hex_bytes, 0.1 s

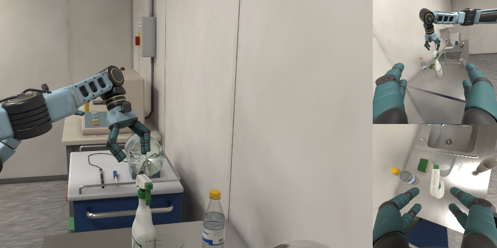R -141 372 1127, 36 86 -36, -86 15 -49, 57, tips 19 -37 131, 19 36 131, -19 36 131, -19 -36 131. L -425 345 1447, 64 7 -77, -76 23 -61, 112, tips 19 66 131, 19 -66 131, -19 -66 131, -19 66 131. Camera 1607, 1 25 97, 100 -2 0

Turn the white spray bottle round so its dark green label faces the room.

7EF7FA8107E77FF82B7C8800800800800800800800800800800800800800800800800800800000800800800800800800800800800800800800
